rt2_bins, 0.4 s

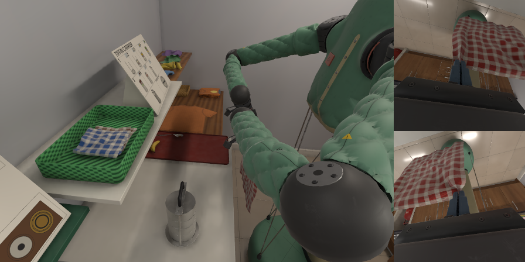R 396 -39 270, -40 0 -92, 1 -100 0, 2. L 398 178 271, -41 -1 -91, 0 -100 1, 2. Base. Camera 574 843 827, 9 -84 -54, -99 -12 2

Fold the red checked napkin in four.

0 140 128 84 128 122 128 246 139 127 85 129 125 129 249 128 128 128
